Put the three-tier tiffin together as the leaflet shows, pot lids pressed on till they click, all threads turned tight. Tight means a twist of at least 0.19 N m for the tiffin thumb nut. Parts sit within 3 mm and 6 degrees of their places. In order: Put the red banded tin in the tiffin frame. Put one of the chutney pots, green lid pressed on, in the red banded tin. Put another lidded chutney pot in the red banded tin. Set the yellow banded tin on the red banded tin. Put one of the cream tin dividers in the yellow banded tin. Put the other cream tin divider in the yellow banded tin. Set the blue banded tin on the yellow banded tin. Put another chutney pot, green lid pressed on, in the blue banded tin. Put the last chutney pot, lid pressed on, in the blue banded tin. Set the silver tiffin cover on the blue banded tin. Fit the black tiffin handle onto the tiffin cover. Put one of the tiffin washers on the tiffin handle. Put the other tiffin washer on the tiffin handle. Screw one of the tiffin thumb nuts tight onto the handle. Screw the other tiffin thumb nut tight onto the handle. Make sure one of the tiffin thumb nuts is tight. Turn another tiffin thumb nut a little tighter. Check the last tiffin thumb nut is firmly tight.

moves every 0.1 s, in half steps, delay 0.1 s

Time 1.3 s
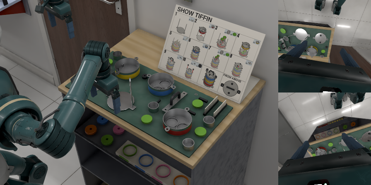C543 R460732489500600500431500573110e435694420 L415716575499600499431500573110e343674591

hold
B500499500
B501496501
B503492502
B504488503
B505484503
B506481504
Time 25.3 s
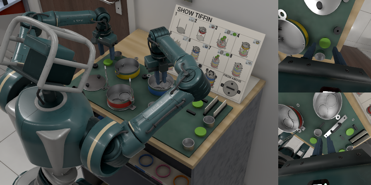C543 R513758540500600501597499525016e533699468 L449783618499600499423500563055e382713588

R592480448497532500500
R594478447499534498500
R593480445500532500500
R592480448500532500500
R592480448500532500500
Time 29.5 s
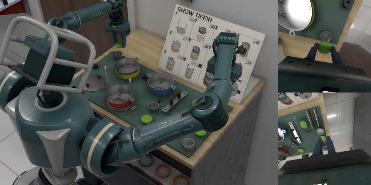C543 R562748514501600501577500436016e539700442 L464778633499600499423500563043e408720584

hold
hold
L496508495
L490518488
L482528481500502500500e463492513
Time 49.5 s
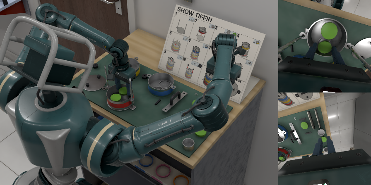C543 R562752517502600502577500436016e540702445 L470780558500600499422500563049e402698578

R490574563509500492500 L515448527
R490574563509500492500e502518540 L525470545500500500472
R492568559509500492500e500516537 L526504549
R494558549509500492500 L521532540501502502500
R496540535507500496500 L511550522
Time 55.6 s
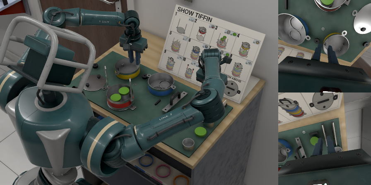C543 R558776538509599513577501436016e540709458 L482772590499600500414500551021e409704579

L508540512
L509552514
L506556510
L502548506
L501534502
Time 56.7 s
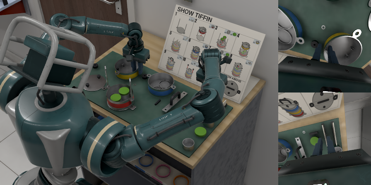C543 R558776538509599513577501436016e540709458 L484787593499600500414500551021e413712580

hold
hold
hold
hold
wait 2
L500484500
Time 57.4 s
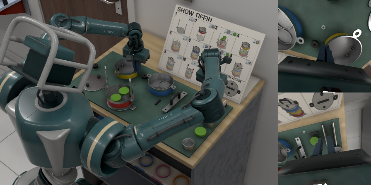C543 R558776538509599513577501436016e540709458 L484787593500600500414500551003e413712580

L499464498500498500500
L496436493500488500500
L494420484500476500500
L493420480500468500500
L490430479500466500500e487452485
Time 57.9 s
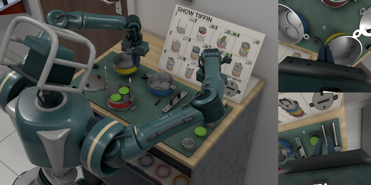C543 R558776538509599513577501436016e540709458 L483773591500600500408500540003e410704578

L489436478500464500500
L491438477501464502500
L491438477498464501500
L491436477498464501500
L491436477500464500500
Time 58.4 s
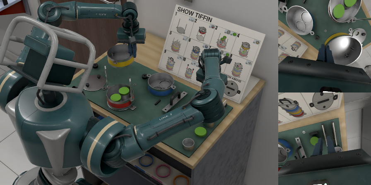C543 R558776538509599513577501436016e540709458 L481755585500600499400500506003e406693574

L491440477500464500500
L491448477500464500500
L491458477501464502500
L491472477500466500500e492472481
L491484477498466501500
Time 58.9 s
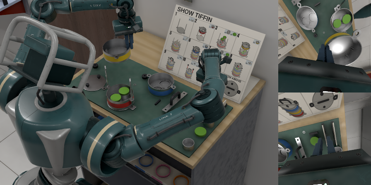C543 R558776538509599513577501436016e540709458 L478741578500600500404500472003e403685569

L489490478498464501500
L490494479500464500500
L492494478500464500500
L491494477498464501500
L491494477500464500500
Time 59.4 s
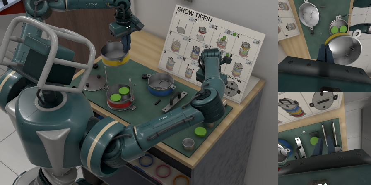C543 R558776538509599513577501436016e540709458 L475739571499600500421499438003e401680566

L491494477500464500500
L491492477498466501500e492478481
L492496478498468501500
L493514482500472500500
L494536487500478500500
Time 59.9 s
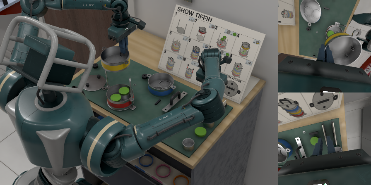C543 R558776538509599513577501436016e540709458 L473739565499600500445499417003e399676562

L496556493
L499568498
L500556500
L500534500
L500514500
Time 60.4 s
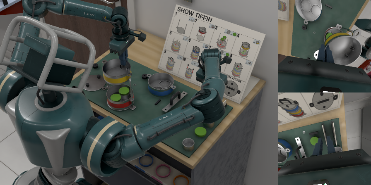C543 R558776538509599513577501436016e540709458 L473753564499600499449499414003e400679565

hold
hold
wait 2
L499500498500498500500
L500506500
L498508501
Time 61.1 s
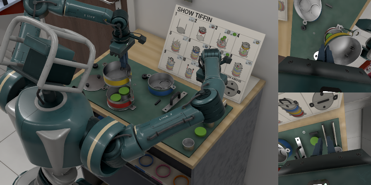C543 R558776538509599513577501436016e540709458 L473754564500600500449500414003e400679565

L500508500
L500506500
L499508498
L499508498
L500508500
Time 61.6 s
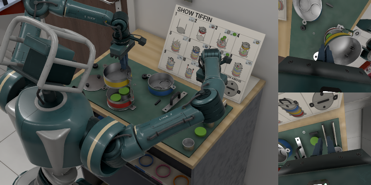C543 R558776538509599513577501436016e540709458 L472757564499600500449499414003e401680566

L501508502
L501508502
L500506500
L500504500
L497502500
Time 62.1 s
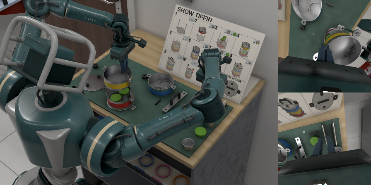C543 R558776538509599513577501436016e540709458 L473759565500600500449499414003e401681566

hold
L499500498
L500502497
hold
L502502499
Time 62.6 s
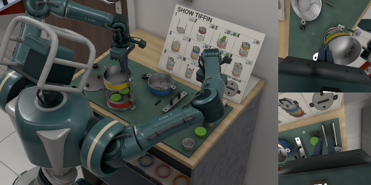C543 R558776538509599513577501436016e540709458 L472759564499600500449499414003e401681566

L503504500500500500500
L501504502
L500502503
L498500501
hold
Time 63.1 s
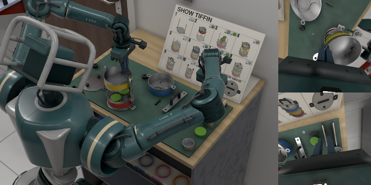C543 R558776538509599513577501436016e540709458 L473760564499600500449499414003e402681567

L500502500
hold
hold
L499500498
hold
hold
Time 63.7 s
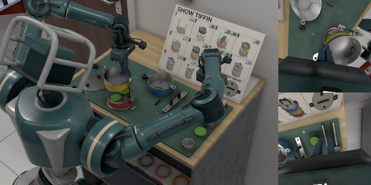C543 R558776538509599513577501436016e540709458 L472760564499600500449499414003e402681567

L500510500e502510509
L500522500e503520516
L500532500e506526519
L500538500e507524518
L500540500e509518511
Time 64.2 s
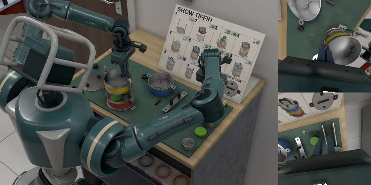C543 R558776538509599513577501436016e540709458 L472767564499600500449499414003e403686570

L500538500
L500528500
L500518500
hold
hold
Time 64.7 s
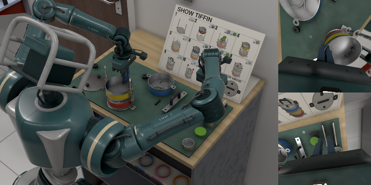C543 R558776538509599513577501436016e540709458 L472774564499600500449499414003e404689571

hold
L500500500500500500513
hold
hold
hold
hold
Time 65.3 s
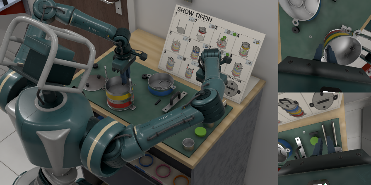C543 R558776538509599513577501436016e540709458 L472774564499600500449499414016e404689572

hold
R494510492 L500484500
R486522483 L498464501
R483536480 L495440507
R486546483 L486426517500502500500
R492542491 L468436543500508500500
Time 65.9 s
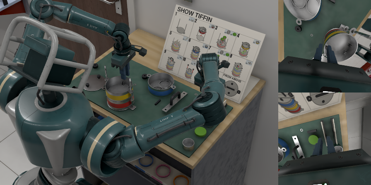C543 R556781534509599513577501436016e542711455 L472764565499600500449499414016e400685571

R497530497500500500484 L452458570500512500506e442498515
L442472583500514500500e435516526
R500504500 L440480584500514500500e435532534
L439484586500514500500e439530528
L439484586501514502500
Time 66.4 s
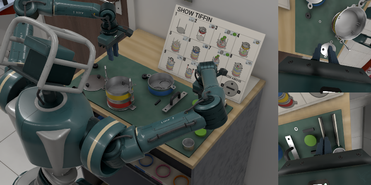C543 R555787533509599513577501436002e542712455 L457754585500600499439499421022e382690577

L439482586501514502500
L440482584500514500500e455532517
L445484575500512500500e463532515
L453488566500510500500
L468490546501508502500
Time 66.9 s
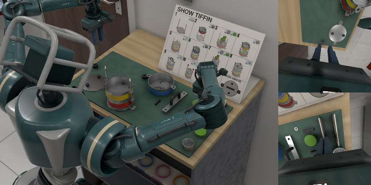C543 R555787534510599513577501436002e542712455 L441750607500600499430500429022e370697581

L479494528
L490498513500502500500
hold
hold
hold
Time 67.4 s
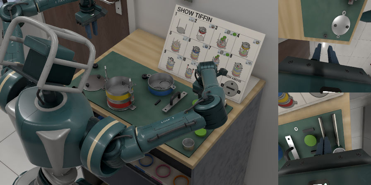C543 R555787533509599513577501436002e542712455 L437749612500600499427500431022e369698581

hold
R500484500
R496464501
R478442505
R457428508e486458499
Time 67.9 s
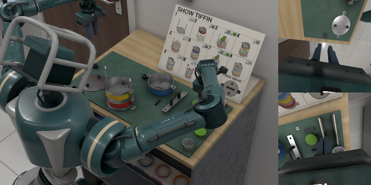C543 R554782534509599513577501436002e541709454 L437749612500600499427499431022e369698581

R435430513
R418442517
R409452519
R408452518
R408452518
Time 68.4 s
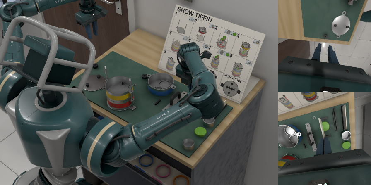C543 R531764538510599513577501436002e536698457 L437749612500600499427499431022e369698581

R408452518
R408454518e466460531
R409454519
R408452518
R408452518
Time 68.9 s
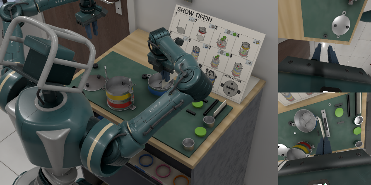C543 R508752542510599512577500436002e527688466 L437749612500600499427499431022e369698581

R412454520
R416458519
R426470515
R439482512
R447494511
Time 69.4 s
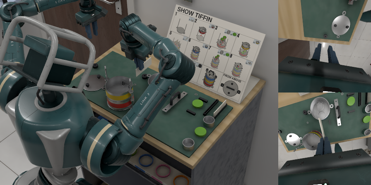C543 R486741546510599512577500436002e516682474 L437749612500600499427499431022e369698581

R447508511
R436528515e465494533
R426546515
R422560516
R426566515
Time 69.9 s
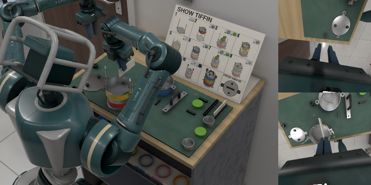C543 R468748549510599512577500436002e506681485 L437749612500600499427499431022e369698581

R451572510
R477572504
R493556501
R498534501
R500514500
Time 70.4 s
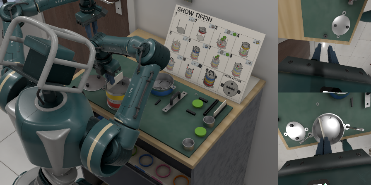C543 R459765551509599512577501436002e502686492 L437749612500600499427499431022e369698581

hold
hold
R500500500
hold
hold
R501510502
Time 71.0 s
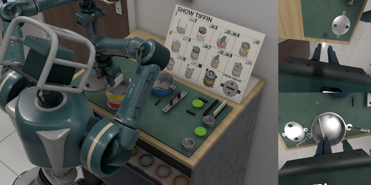C543 R459766551509599512577501436002e502686492 L437749612500600499427499431022e369698581

R501520504
R500524503
R500520500
R500518500
R500514500
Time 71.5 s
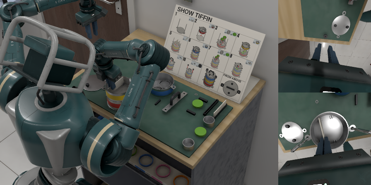C543 R459772551509599512577501436002e502689494 L437749612500600499427500431022e369698581

R500508500
R500502500
hold
hold
R500502500500500500511
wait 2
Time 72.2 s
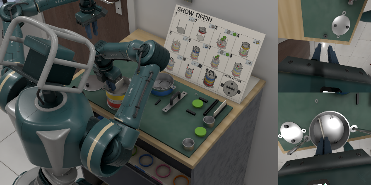C543 R459773551509599512577501436013e502689495 L437749612500600499427499431022e369698581

hold
hold
hold
hold
hold
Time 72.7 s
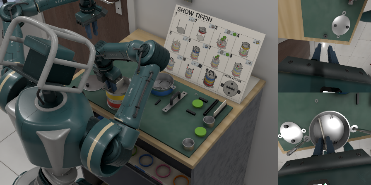C543 R459773551509599512577501436013e502689495 L437749612500600499427499431022e369698581

R500482500
R500462500
R509434498
R520414496
R540408492
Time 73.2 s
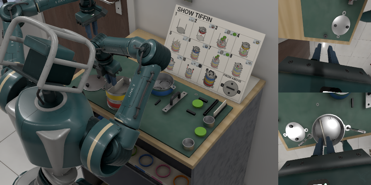C543 R461759551509599512577501436013e503685490 L437749612500600499427499431022e369698581

R555416488500500500503
R562438487
R561462488
R558480488
R558494488e525500471
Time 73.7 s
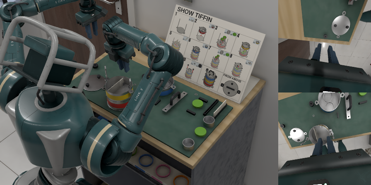C543 R477745548509599513577501436016e512682479 L437749612500600499427499431022e369698581

R562510487
R569520486
R585530483
R597534481
R600538479
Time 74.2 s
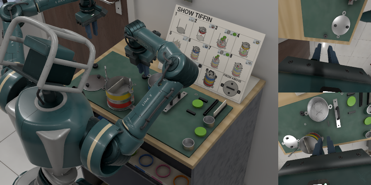C543 R501751543509599513577501436016e524687469 L437749612500600499427500431022e369698581

R598536480499500498500
R598536480
R599536481e531528463
R601536480e528528465
R600536479e527532467
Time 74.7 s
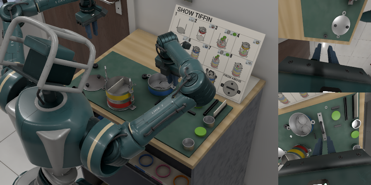C543 R528761538509599512577501436016e534696459 L437749612500600499427500431022e369698581

R598538480e524534472
R599538481e522534476
R599536481e520534480
R598536480e516530484
R588534480
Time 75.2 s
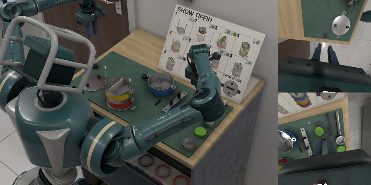C543 R553771534509599512577501436016e540705453 L437749612500600499427500431022e369698581

R578528484
R556520489
R533512493
R514504498
hold
